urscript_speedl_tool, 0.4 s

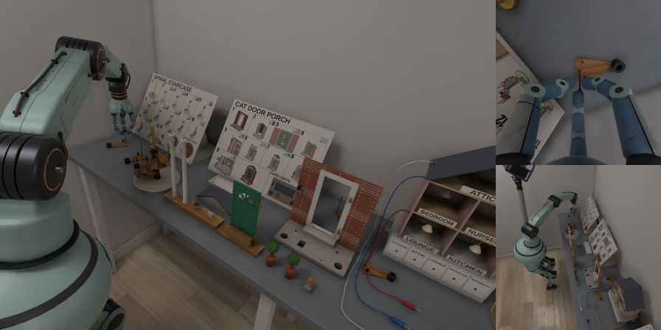R -488 554 1100, 0 100 0, -100 0 7, 12, tips 0 -14 146, 12 7 147, -12 7 146. Base. Camera 1418, 5 52 85, 100 -10 0

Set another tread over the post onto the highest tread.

speedl(in_tool([-0.001, 0.002, 0.005, 0.00, 0.00, 0.00]), a=5)
rq_move(243)
set_thumb([0.000, 0.009, 0.000])
set_index([-0.013, -0.008, 0.000])
set_middle([0.011, -0.004, 0.000])
set_base([0.000, 0.000, 0.000])
